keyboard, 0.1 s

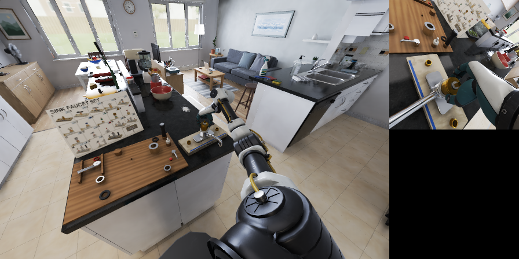R 62 492 660, 0 100 0, -95 0 32, 44, tips 15 15 124, 24 74 125, 6 74 125, -10 40 66, -21 39 59. Base. Head -42 38. Camera 624, 0 63 78, 100 0 0

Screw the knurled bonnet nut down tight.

> e1 x17 thumb 1 5 -2 index 0 -3 -1 middle 0 -3 -1
